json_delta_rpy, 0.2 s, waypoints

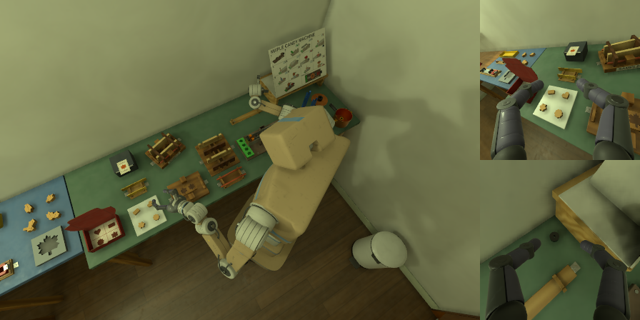R 486 -578 118, 23 -66 -72, -93 -38 4, 62, tips 0 -38 145, 0 40 146. L 482 339 240, 92 10 -37, -1 -96 -28, 51, tips 0 34 145, 0 -33 146. Base. Camera -11 421 1303, 24 -38 -89, -84 -55 1

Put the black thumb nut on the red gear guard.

{"right": {"position": {"x": -5.5, "y": 8.4, "z": -30.0}, "rotation": {"roll": -2.4, "pitch": -2.8, "yaw": 4.3}, "grip": 0.43, "thumb": {"thumb_x": 0.0, "thumb_y": 3.7, "thumb_z": -0.1}, "index": {"index_x": 0.0, "index_y": -4.9, "index_z": 0.0}}, "left": {"position": {"x": -0.1, "y": 0.0, "z": 0.2}, "rotation": {"roll": -0.2, "pitch": 0.1, "yaw": -0.5}, "grip": 0.41, "thumb": {"thumb_x": 0.0, "thumb_y": 0.1, "thumb_z": 0.0}, "index": {"index_x": 0.0, "index_y": -0.1, "index_z": 0.0}}, "base": {"forward": -0.2, "left": -0.7, "turn_left": 0.1}}
